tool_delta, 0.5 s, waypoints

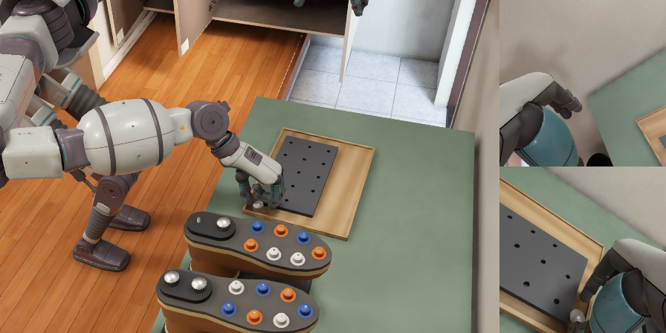R 25 1014 957, 1 100 0, 94 -1 -34, 18, tips 21 31 154, 23 85 155, 9 55 93. L 187 706 1304, 0 100 0, -97 0 26, 119, tips 22 14 152, 30 -130 154, 6 -130 154. Base. Camera 1052, 0 69 73, 100 0 0

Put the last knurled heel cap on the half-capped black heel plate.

R499514500500500500500t500500500i500500500m500500500 L500500500 B500500500
